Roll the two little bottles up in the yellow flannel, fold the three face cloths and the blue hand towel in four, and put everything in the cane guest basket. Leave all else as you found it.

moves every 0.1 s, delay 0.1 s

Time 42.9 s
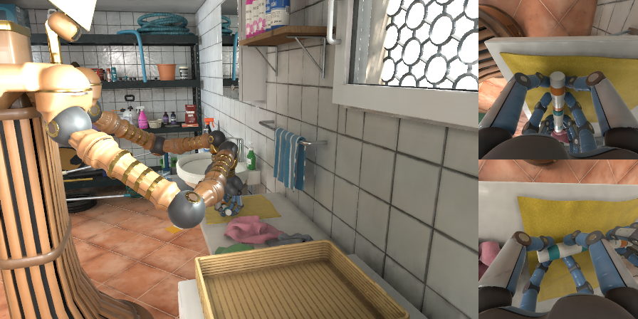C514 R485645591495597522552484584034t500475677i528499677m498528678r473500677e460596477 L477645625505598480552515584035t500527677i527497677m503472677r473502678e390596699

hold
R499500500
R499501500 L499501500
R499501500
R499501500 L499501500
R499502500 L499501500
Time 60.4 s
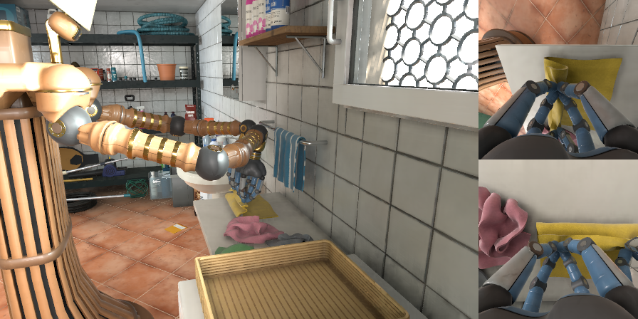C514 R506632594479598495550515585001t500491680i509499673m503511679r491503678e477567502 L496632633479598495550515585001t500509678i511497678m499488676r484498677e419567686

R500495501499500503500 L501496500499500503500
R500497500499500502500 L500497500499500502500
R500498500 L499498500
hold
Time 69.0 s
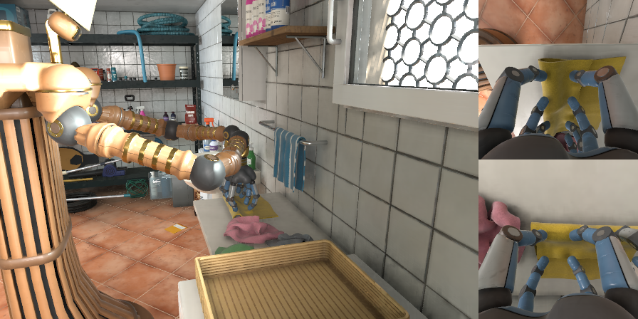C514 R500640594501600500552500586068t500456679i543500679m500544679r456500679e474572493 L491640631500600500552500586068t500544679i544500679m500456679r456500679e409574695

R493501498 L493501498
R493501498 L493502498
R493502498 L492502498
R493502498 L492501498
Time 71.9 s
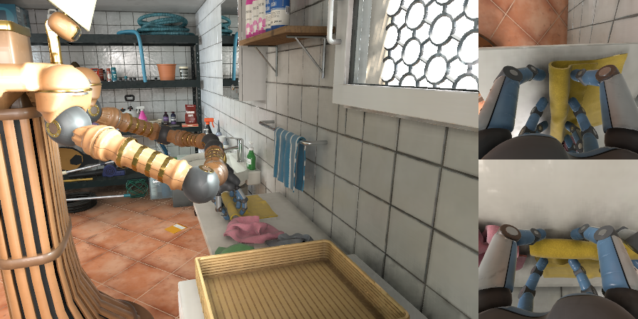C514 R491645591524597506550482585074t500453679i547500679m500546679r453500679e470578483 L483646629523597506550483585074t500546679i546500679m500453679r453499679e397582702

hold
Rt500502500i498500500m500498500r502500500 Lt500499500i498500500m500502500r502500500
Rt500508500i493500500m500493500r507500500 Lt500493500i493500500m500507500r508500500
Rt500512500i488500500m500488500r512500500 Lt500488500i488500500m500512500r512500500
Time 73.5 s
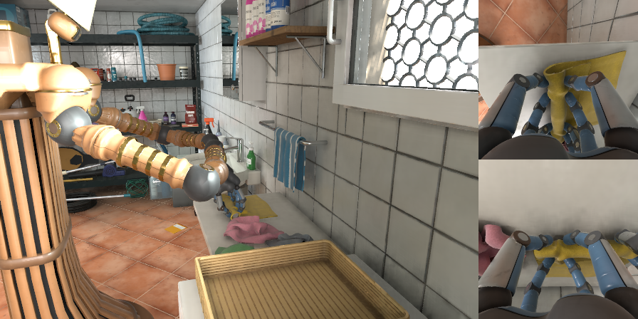C514 R491645592524597506550482585041t500472679i529498679m497532680r469507679e471577483 L483646628524597505550483585042t500528679i531493680m503467680r470503680e397582702

hold
hold
hold
hold
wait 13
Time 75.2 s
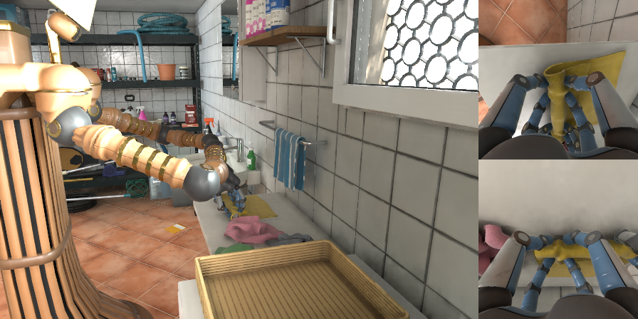C514 R491645592524597507550482585041t500472679i529498678m496532680r470507679e471577483 L483646628524597505550483585042t500528679i530492679m503467680r470503680e397582702

hold
hold
hold
hold
Li483508492
Rm504482492
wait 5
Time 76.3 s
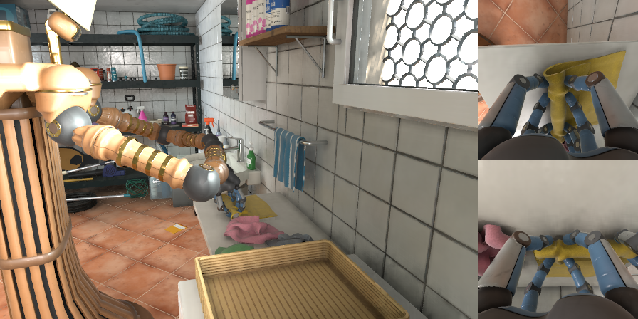C514 R491645592524597507550482585040t500472679i529498678m496531679r470507679e471577483 L483646628524597505550483585042t500529679i529492679m503467680r470503680e397582702

hold
hold
hold
hold
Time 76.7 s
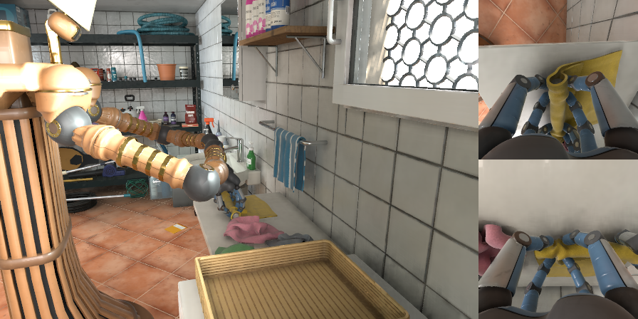C514 R491645592524597506550482585037t500474678i528497678m496530679r472507678e471577483 L483646628524597505550483585034t500524677i523495676m504470679r475505677e397582702

hold
hold
R500499498499500502500 L500497502500500502500
R500497499499500503500 L500495501500500503500
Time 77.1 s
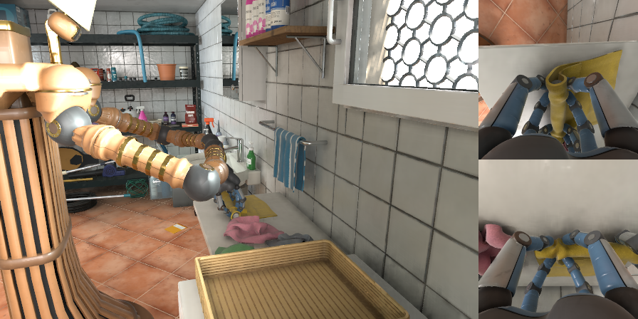C514 R491645592524597506550482585037t500474678i528497678m496530679r472507677e471577484 L483646628523597505550483585033t500523677i523495676m503470679r475505677e398582702

R501494500499500505500t500508496 L501493501500500505500
R502492501498500506500t500504498i491503496m504490495r506493498 L501491500499500506500
R502492501498500507500i494503498m504493497r503494499 L501490500498499507500
R502491501498499508500t500501500 L501490500498499508500
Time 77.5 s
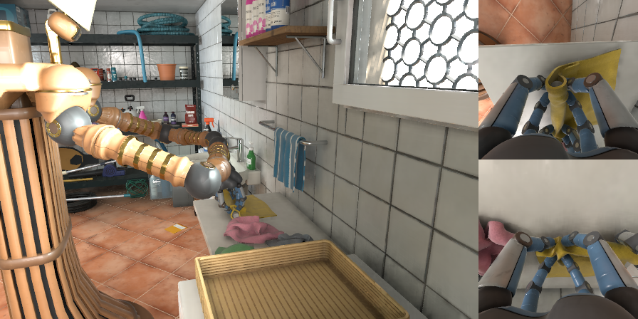C514 R492642592516599504551488585027t500478676i523498676m498524676r479503675e472575486 L484643628516599504551489585031t500521676i521496676m504471679r476505677e401579700

R502491500498500508500i498501500m501497500r500498501 L501491501498500509500
R502491500498500508500t500501500i498500499m501497499r501499500 L501491501498500508500
R502492500498500509500t500502499i496500498m500496498r503500499 L501491500498500508500r511495495
R502492501498500508500t500503499i495500498m500495498r504500498 L502491500498500508500
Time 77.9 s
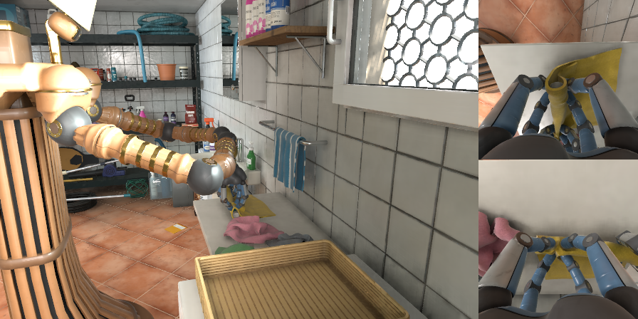C514 R493639593504600501552497586022t500479676i521500676m500521676r480500675e473574489 L484639628503600501552498585028t500520676i520497675m504473678r477505676e406576697

R502492500498500508500t500503499i495500498m500495498r505500498 L503492501498500508500
R501492500498500508500t500504499i495500498m500495498r505500498 L502493500498500508500e513491491
R502493500498500508500t500504498i494500497m500494497r506500497 L502493501498500508500
R502493501497500508500t500503499m500495498r505500498 L502492501498500508500
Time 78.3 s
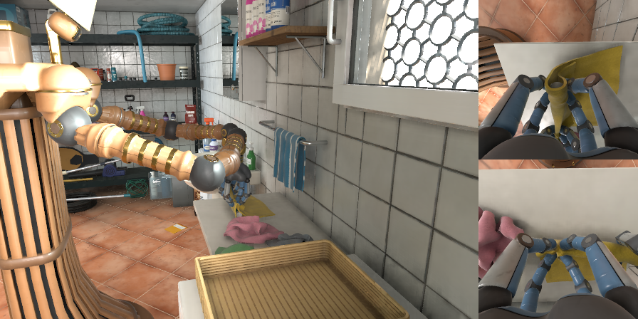C514 R493636593491600498551506586016t500482675i518499675m500517674r483500674e475572493 L485636628491600497552507585028t500520676i520498675m504473678r478505676e410573694

R502493501498500508500t500502500i496501499m500497499r503500499e504493514 L502493501498500508500e513490489
R502493500498500508500t500500501i498501500m500498500r501500500 L502493501499500508500m496515493e514485490
R502493500498500508500i500501501m500500501r500500501e504492514 L502493500499500508500e514485489
R502493500498500508500t500499501i501500501m500501501r498500502e504489514 L503493500498500508500e514487489
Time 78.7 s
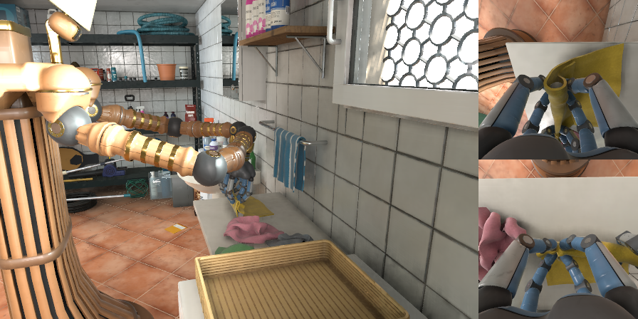C514 R494633593479598495550516585017t500482676i518500675m500518675r483500675e476569498 L486633629478597495550516585027t500520676i520498675m504473678r478505676e416567690

R502494500498500507500t500499501i501500501m500501501r498500502e504488513 L502494501498500507500e512488489
R502495501499500505500t500499501i501500501m500502502r498500502e503489512 L502494501498500506500e511488491
R501496501499500504500t500499501i501500501r498500501e502493510 L501496500499500504500e509489492
R500497500i501500501 L500497500500500502500e507491494
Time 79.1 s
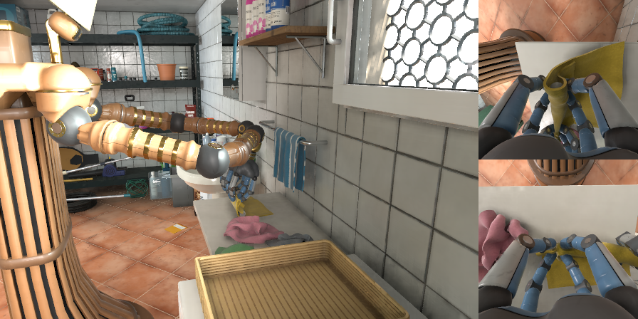C514 R495631593469595492548523585021t500480678i520500677m500520677r480500677e477564502 L487631629468594492548523585027t500520676i520498675m504474678r478506676e420562688

R500498500500500501500 Le504495496
L499498500
R499499499i501500500m500501500r499500501
L499499500499500500500
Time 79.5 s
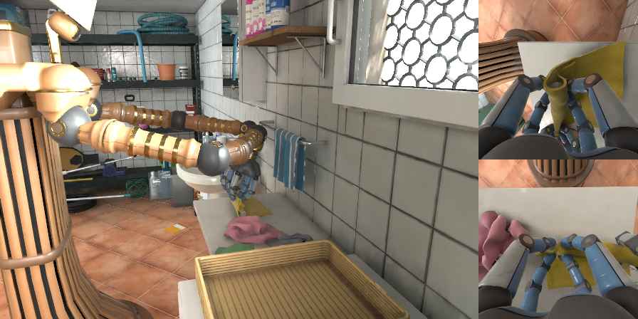C514 R495631593467594492548524585022t500480678i521500678m500521678r480500677e477564503 L487631629467594492548524585027t500520676i520498675m504474678r478506676e420560687

hold
R499499500 Li493502497
hold
hold
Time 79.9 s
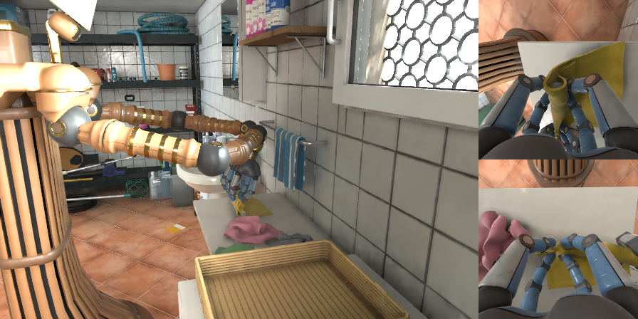C514 R495631593467594492548524585023t500480678i521500678m500522678r478500678e477564502 L487631629467594491548524584027t500520676i519498675m504474678r478506676e420561687

R499499500500500499500 L499498500501500499500
R499498500500500497500 L499498500501500498500
R498497500501500496500 L498497500501500496500
R498497500502500494500 L498496501501500494500
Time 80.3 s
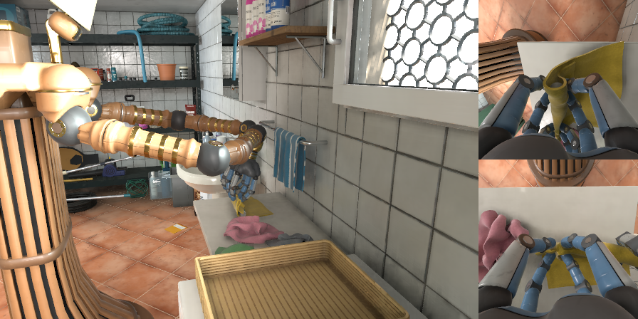C514 R496631593469595492548523585023t500480678i521500678m500522678r478500678e478564502 L487631629468595492548523585027t500520676i519498675m504474678r478506676e420560688

R499497501502500493500 L499496501501500493500
R499497501502500492500 L499497501502500492500
R499497501502500492500 L499498501502500492500
R499498500502500492500 L499498501502500492500
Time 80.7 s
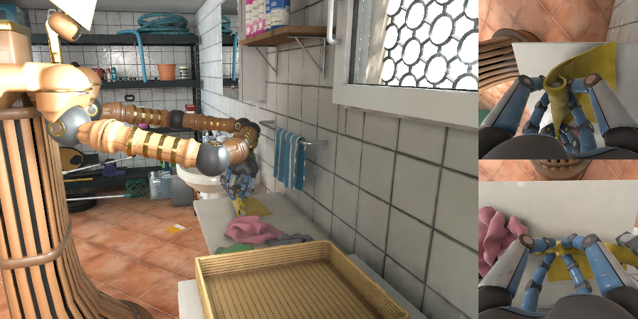C514 R496630594481598495550514585023t500480678i521500678m500522678r478500678e477563497 L488630630480598495550515585026t500520676i519498675m504474678r478506676e415560693

R499498500502500492500 L500498500502500492500
R499498501502500492500 L500498501502500492500e494496508
R500499500502500492500 L500498501502500491500
R500499500502500492500e500497494 L500498500502500491500
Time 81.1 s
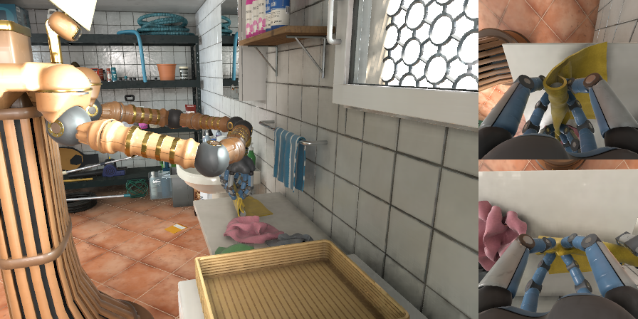C514 R496629595493600498552505586023t500480678i521500678m500522678r478500678e477562494 L488629630492600499552505585026t500520676i519498675m504474678r478506676e412558697

R500499500502500492500 L500499500501500492500
R500499501502500492500 L500499500501500492500
R501500500502500492500 L500500501502500492500
R502500500502500492500 L501500501502500492500
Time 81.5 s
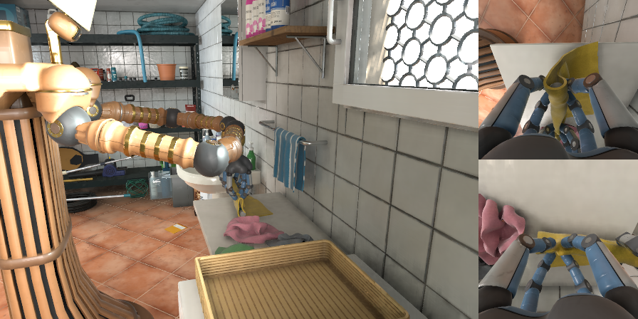C514 R497629595505600501552497586023t500480678i521500678m500522678r478500678e477561491 L489629631505600501552497585026t500520676i519498675m504474678r478506676e409559701

R502501500503500491500 L501501500502500492500
R501501500502500491500 L501501500502500492500
R501502500502500493500 L502501500502500492500
R501501501502500494500 L502501500501500493500
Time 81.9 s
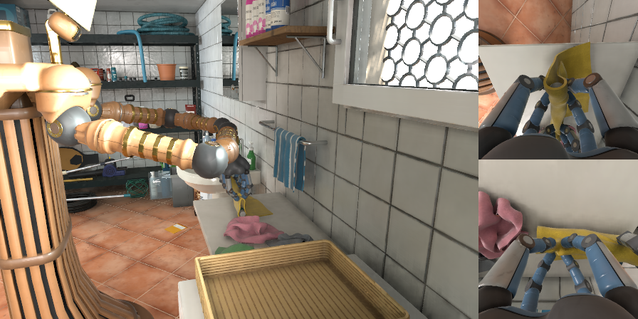C514 R499630595518598504551487585023t500480678i521500678m500522678r478500678e476562488 L491630631517598504551488585026t500520676i519498675m504475678r478506676e406560703

R501501500501500495500 L501501499501500495500
R501501499501500497500e500499500 L500500500501500497500
R500500499501500498500
L499499500500500499500
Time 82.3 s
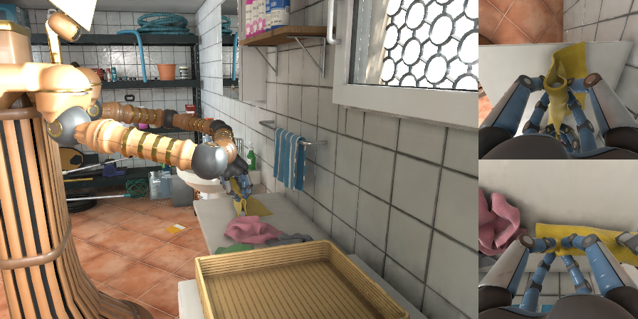C514 R500631595524597506550483585023t500480678i521500678m500522678r478500678e476562487 L492631631523597506550483585026t500520676i519498675m504475678r478506676e405560704

hold
hold
hold
hold
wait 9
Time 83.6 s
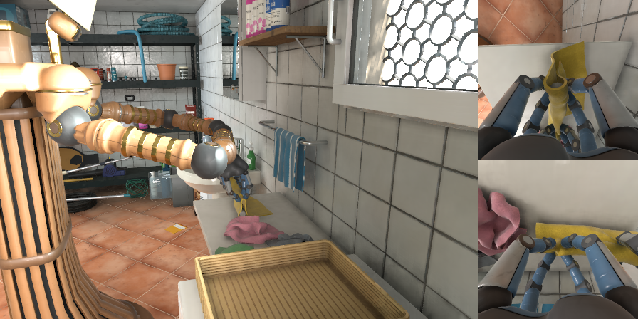C514 R500631595524597506550482585023t500480678i521500678m500522678r478500678e476562487 L492631631524597506550483585026t500520676i519498675m504475678r478506676e405560704

hold
R499501500 L499500500
R499502500499500501500 L499502500500500501500
R499503500 L499504500
R499504500500500501500 L499504499500500501500
R499506499500500502500 L499505499499500502500
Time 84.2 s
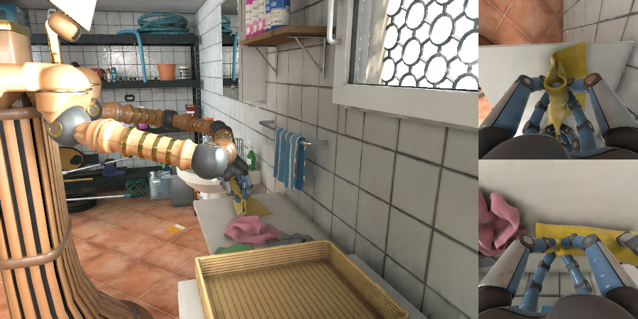C514 R500632596523597505550483585023t500480678i521500678m500522678r478500678e476562488 L492632631522597506550483585026t500520676i519498675m504475678r478506676e405561704

R499506499 L499506499
R499507500500500502500 L499506500500500502500
R499507500499500502500 L499506500500500502500
R499506499499500502500 L499506499499500502500e503501497
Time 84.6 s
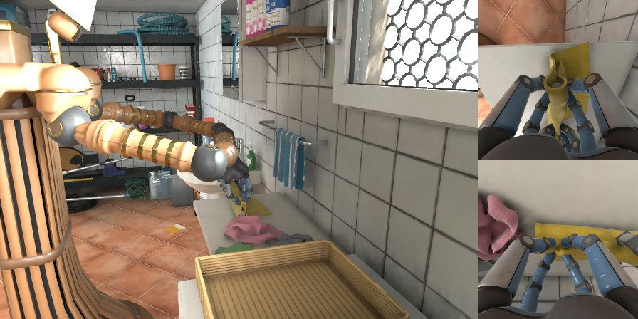C514 R500635595520598505550485585023t500480678i521500678m500522678r478500678e476564488 L492635631519598505551486585026t500520676i519498675m504475678r478506676e406563703

R499504499500500502500 L499505499
R499502499 L499502500500500501500
R499501500 L499501500
L499500499
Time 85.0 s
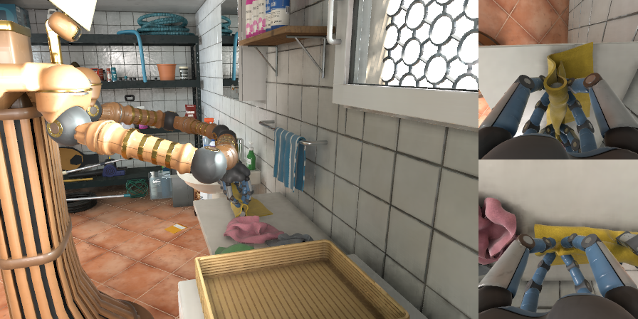C514 R500637595518598505551487585023t500480678i521500678m500522678r478500678e476566488 L492637631517598504551487585026t500520676i519498675m504475678r478506676e406563702

hold
hold
L499499500
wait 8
R499501499499500501500t500499500 L499500500499500501500
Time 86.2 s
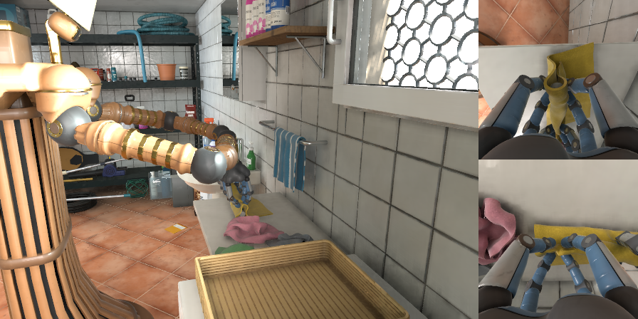C514 R500637595518598505551487585023t500480678i521500678m500522678r478500678e476566489 L492638631517598504551487585026t500520676i519498675m504475678r478506676e406563702

R499503499499500502500t500495501i505500501m500505501r495500501 L499502500499500502500
R500504500500500503500t500486501i514500501m500513501r486500501 L500504500500500503500
R500505500500500503500t500480501i519500501m500519501r481500501 L500505499499500503500
R500506500499500504500t500484500i516500500m500516500r484500500 L499506499499500503500
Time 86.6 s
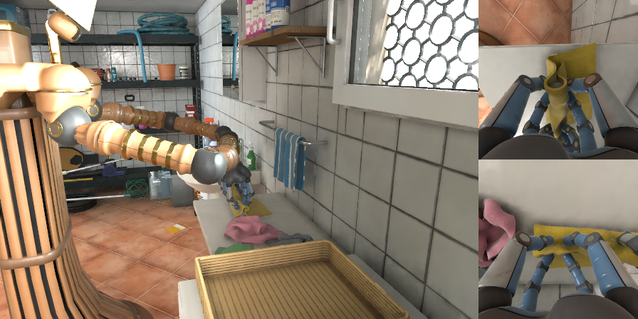C514 R500639595514599504551489585040t500470679i529500679m500529679r470500679e476566489 L492639631514599503551490585026t500520676i519498675m504475678r478506676e407563701

R499507500499500504500i510500500m500510500e501501508 L499506500499500504500
R499507500499500504500 L500507501499500504500
R500507500499500504500 L500507500499500504500i493502497
R500506500499500503500 L500506500500500503500
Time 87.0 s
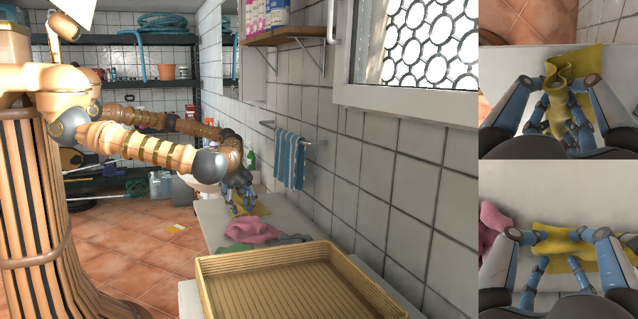C514 R500643595507600502552495586065t500458679i542500679m500542679r458500679e476568492 L492643631507600501552495585026t500520676i519498675m504475678r479506676e409566699

R500505500499500503500 L499504499500500503500
R500503499 L499503500
R499501500500500501500 L500502500499500501500
L499501500
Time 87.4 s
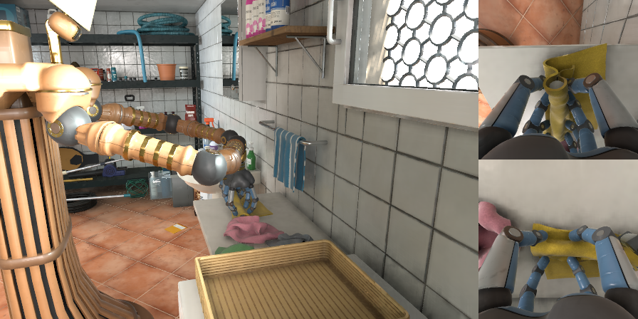C514 R500645595504600501552497586065t500458679i542500679m500542679r458500679e475568493 L492645631504600501552498585025t500520676i519498675m504475677r479506676e409566698

R499500500r499499500
hold
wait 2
R499501499r499500500
hold
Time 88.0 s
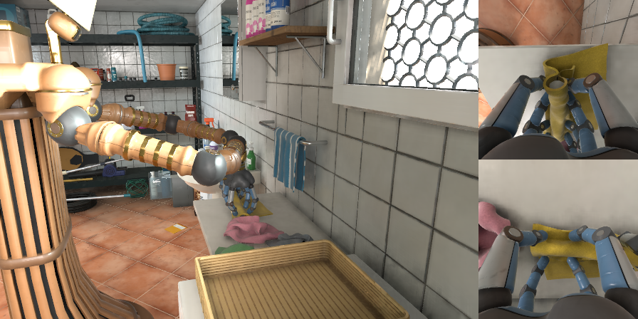C514 R500645595504600501552497586065t500458679i542500679m500542679r458500679e475569493 L492645631504600500552498585025t500520676i519498675m504475677r479506676e409567698

R499501500
R499501500t500499500i501500501
R499502500
hold
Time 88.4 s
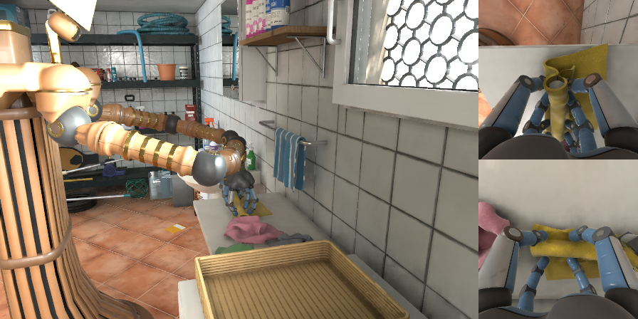C514 R500646595504600501552497586065t500458679i542500679m500542679r457500679e475569493 L492645631504600500552498585025t500520676i519498675m504475677r479506676e409567698

R499501499m500501501
R499502499t500499500i501500500
hold
Rm501502500r498500501
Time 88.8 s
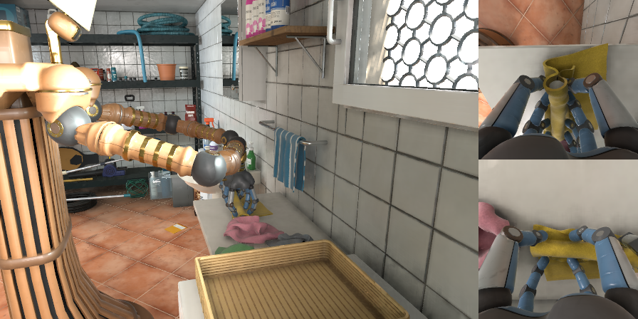C514 R500646595504600501552497586065t500458678i542500679m500542679r457500679e475569493 L492645631504600500552498585025t500520676i519498675m504475677r479506676e409567698

R499502500
Ri502500500
hold
Rt500498501
Ri502499501
Rm501502501
Rt500501501i499500501m500499501r501500501
Rt500508500i493500500m500493500r508500500
R499502500t500512500i488500500m500489500r512500500
Rt500513500i487500500m500488500r512500500
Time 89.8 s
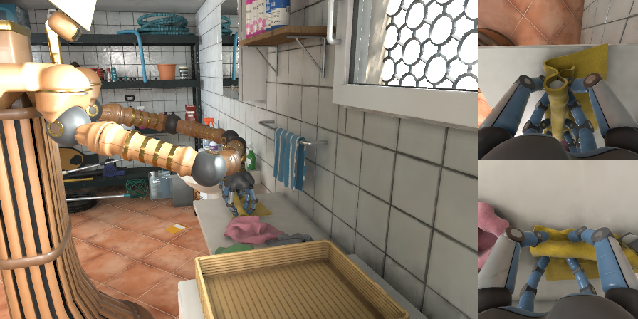C514 R500646596504600501552497586055t500464679i538500679m500538679r462500679e475569493 L492645631504600500552498585025t500520676i519498675m504475677r479506676e409567698

Rt500504498i495500498m500495498r505500498
R499502500t500512495i484500493m501483493r516499493 Lt500496498
Rt500518492i475500488m501474488r526498488
Rt500520492i473500488m501472488r528498488
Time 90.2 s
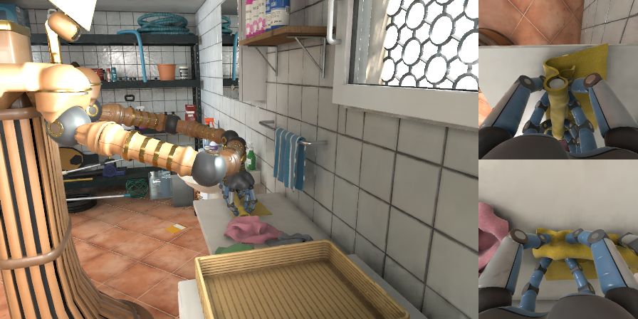C514 R500646596504600501552497586047t500468679i533499679m498535679r466503678e475569493 L492645631504600500552498585026t500520676i519497676m504475678r479506676e409567698

Rm502474488
Rr522493489
R499501499r519489491 Lr505498498
R499502500 Lt500498500m499505498r504498499
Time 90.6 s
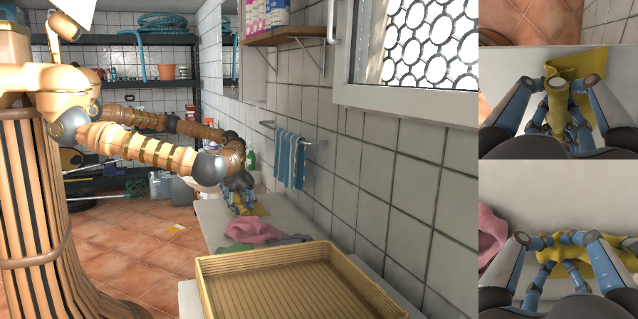C514 R500647596504600501552497586032t500475677i525492676m494527676r474511676e475570493 L492645631504600500552498585015t500518674i515498674m501483674r485502673e409567698

R499501501 Lm499504499r503498499
R499501501 Lt500499500i498502499
R499502501 Lt500500501i499502500m499502499r501498500
Lt500502501i502502501m499500500r499498501
R498502501 Lt500502502i503502502m499498502r497498502
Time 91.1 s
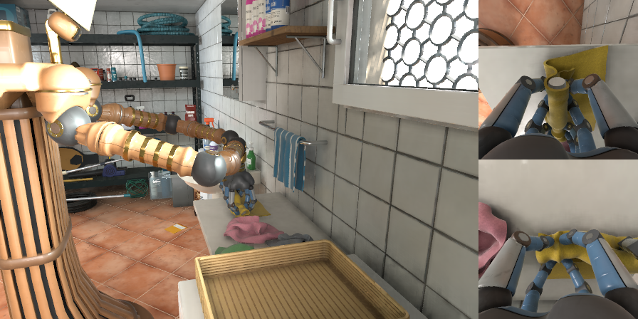C514 R500647596504600501552497586032t500475677i525492676m494526676r474510676e475570494 L492645631504600501552498585015t500518676i516498674m501483675r484502674e409567698

Lt500502501i504502502m499497502r497498502
R499502501 Lt500502501i504501502r497498502
Lt500502501i503501502m499498501r498499502
Lr498499501
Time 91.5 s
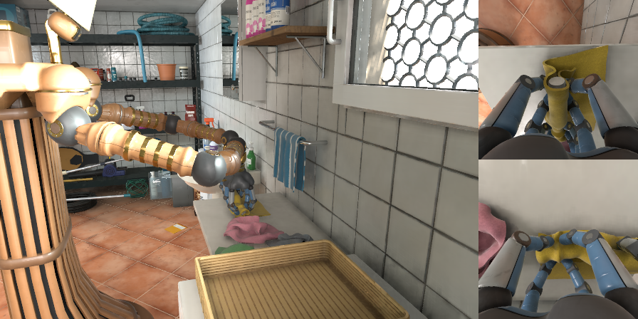C514 R500647597504600501552497586032t500475677i525491676m493526676r474510676e475570494 L492645631504600501552498585021t500520677i520499677m501480677r481501677e409567698

Lm500498501r498499501
Lt500501501i501500501
hold
hold
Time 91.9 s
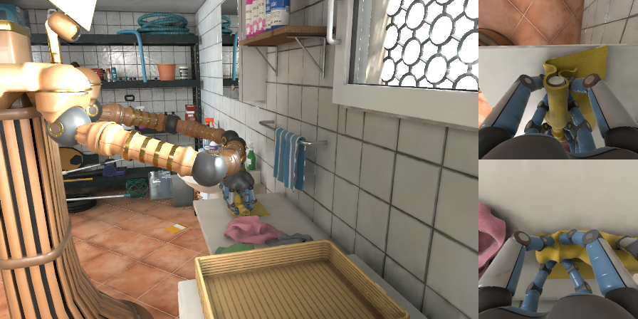C514 R500647597504600501552497586032t500475677i525491676m493526676r474510676e475570494 L492645631504600501552498585023t500521678i522500678m500478678r479501678e409567698

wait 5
R498499501 L499498499
R498497501500500501500 L499497499500500501500
R499495500500500502500 L499496500500500502500
R499492499500500502500 L498494500
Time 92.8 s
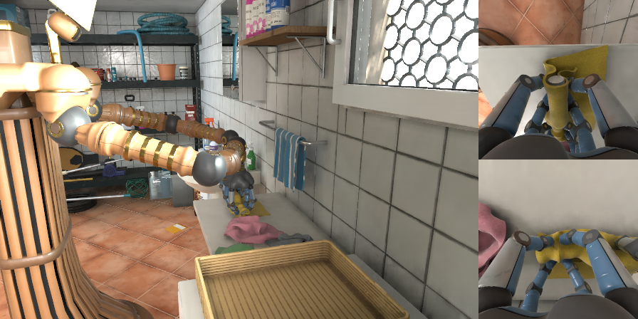C514 R499646597503600500552498586032t500475677i525491676m493526676r474510676e475569495 L492645631502600500552498585024t500522678i522500679m501478678r479500678e410566697

R498491499500500502500 L497493499500500502500
R497490499499500502500 L496493499499500503500
R497490499499500504500 L497493499499500504500
R496491500499500507500 L496492499499500506500
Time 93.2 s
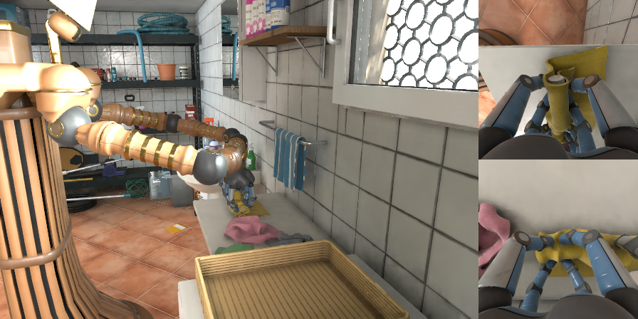C514 R499643597501600500552500586032t500475677i524491676m493526676r474511676e476568495 L491642631499600500552501586024t500522678i522499679m501478678r478500678e410565697

R502499500499500501500t500508496i485511493m504483492 L500501499500500498500
R500499500
hold
R499499500t500507497r511496494 L499498500500500500500
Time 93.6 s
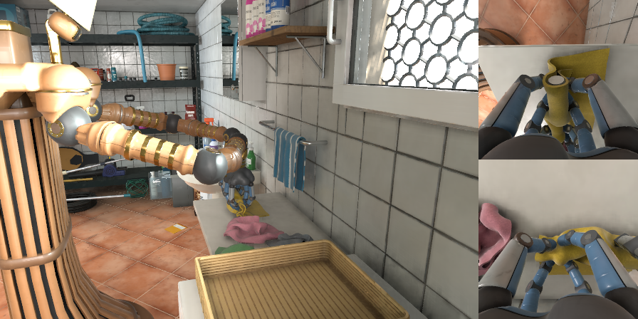C514 R499643597501600500551500586020t500482674i521491674m496521675r483504673e476568495 L491642631499600499552501586025t500522678i522500679m501477678r478500678e410566697

Ri485509493
Rt500501500i492509497m504492497r504496499
Rm504493497r503496499
Rt500500501i494508498m504494498r502497500
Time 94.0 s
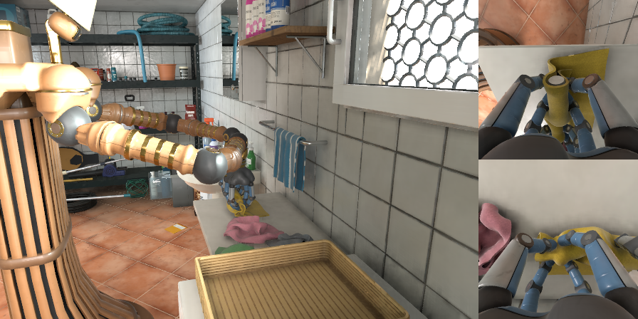C514 R499643597501600500551500586021t500482675i522492675m496522676r482503674e476568495 L491642631499600499552501586025t500522678i522500679m501477678r478500678e410566697

Rt500499501i496508499m504495498r501497500
Rt500499501i497508500m504497499r499497501
Rt500498501i498507500m504498499r498498501
Rt500498501i499506500m504498500r497499502
